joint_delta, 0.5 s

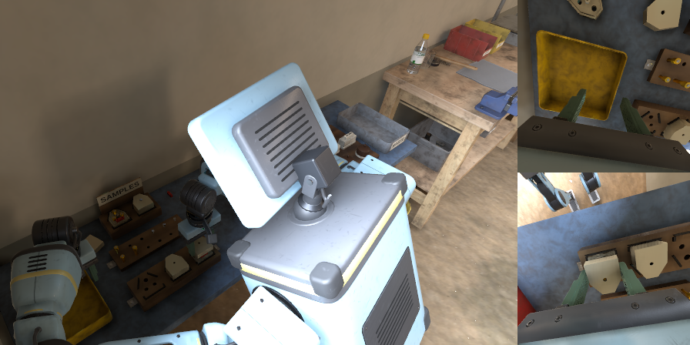R joints 120 6 -91 102 91 -89 -73, 398 55 77, 0 1 -100, 19 98 1, 53. L joints 128 56 -100 94 -84 89 -153, 537 348 98, -1 0 -100, -18 -98 0, 62. Torso joints 390. Base. Camera -72 498 973, 40 -61 -68, -79 -61 7

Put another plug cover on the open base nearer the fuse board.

R483495483495480510500490
